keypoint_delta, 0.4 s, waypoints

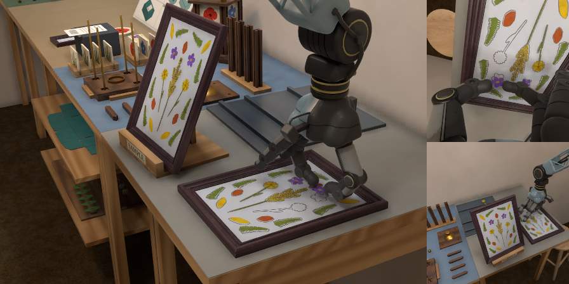R 162 536 908, -3 100 3, -62 -5 78, 18, tips 0 -23 158, 30 118 163, 0 19 160, -30 117 163. Camera 560, -2 44 90, 100 4 0

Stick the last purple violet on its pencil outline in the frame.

R500511501499501506503501498t500501500i500500500m500498499r500500500
